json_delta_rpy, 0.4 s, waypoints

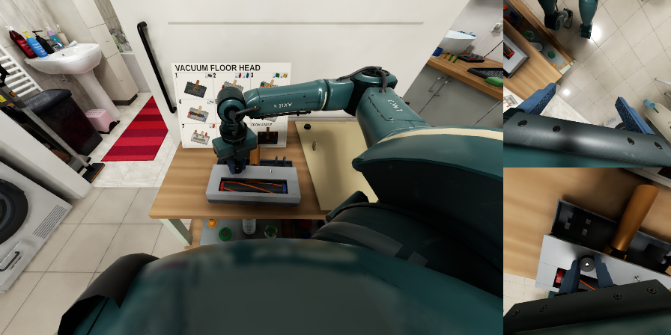R 406 -204 908, 1 -1 -100, -7 -100 1, 27. L 364 203 1162, 0 0 -100, 0 100 0, 110. Base. Head -34 49. Camera 94 -44 1302, 55 -37 -75, -57 -82 0

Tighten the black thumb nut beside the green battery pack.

{"right": {"position": {"x": -0.3, "y": 0.1, "z": 0.6}, "rotation": {"roll": 0.0, "pitch": 0.0, "yaw": -5.0}, "grip": 0.17}, "left": {"position": {"x": -0.1, "y": 0.0, "z": 0.3}}, "base": {"forward": 0.0, "left": -0.1, "turn_left": 0.0}, "head": {"pan": 0.1, "tilt": 0.0}}
